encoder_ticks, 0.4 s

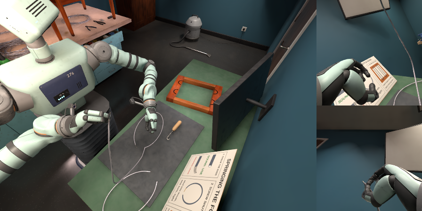R joints 72 66 -58 141 0 -69 139, 459 -46 473, 67 69 -28, 46 -8 89, 0, tips 15 33 90, 16 43 92, 6 38 52. L joints 35 53 -35 122 48 -39 58, 490 85 240, 26 -59 -76, -79 32 -52, 10, tips 14 -23 90, 15 -55 92, 5 -37 62. Torso joints 262. Base. Camera 720 -182 834, -37 54 -76, 82 58 1
2866,2802,1384,3656,2050,1262,3632,0,15,33,90,16,43,92,6,38,52,2442,2656,1654,3439,2594,1608,2713,10,14,-23,90,15,-55,92,5,-37,62,262,0,0,2048

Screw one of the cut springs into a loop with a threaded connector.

2942,2897,1378,3623,2048,1509,3581,0,18,54,76,22,21,68,6,38,52,2655,2858,1412,3399,3020,1786,2337,9,14,-24,90,15,-55,92,5,-37,63,262,0,0,2048
